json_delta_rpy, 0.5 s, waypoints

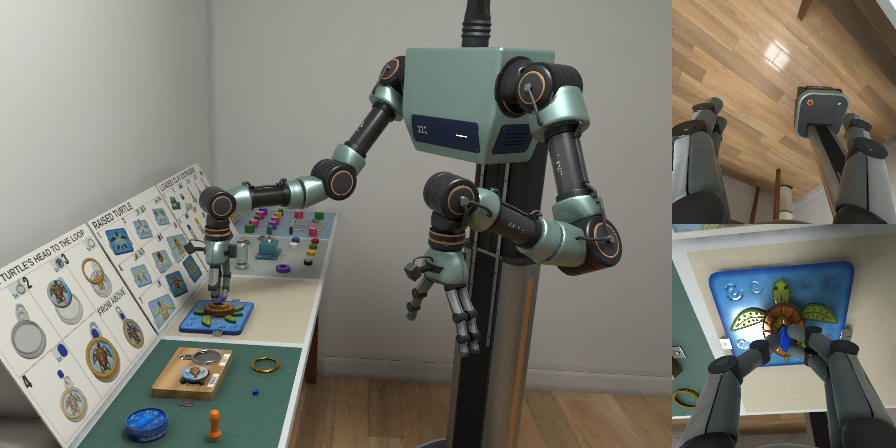R 583 -258 62, 0 -1 -100, -59 -81 1, 7, tips 0 -13 145, 12 12 147, -12 12 146. L 409 344 187, 0 0 -100, 0 -100 0, 126, tips 0 75 145, 12 -74 147, -12 -74 147. Base. Camera 1060 1042 615, -51 -82 -26, -85 52 4

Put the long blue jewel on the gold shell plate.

{"right": {"position": {"x": -0.3, "y": 0.1, "z": -6.7}, "grip": 0.00, "thumb": {"thumb_x": 0.0, "thumb_y": 7.0, "thumb_z": -2.5}, "index": {"index_x": 0.0, "index_y": -6.1, "index_z": -2.1}, "middle": {"middle_x": 0.0, "middle_y": -5.4, "middle_z": -1.9}}, "left": {"position": {"x": 0.0, "y": -0.1, "z": 0.0}}}
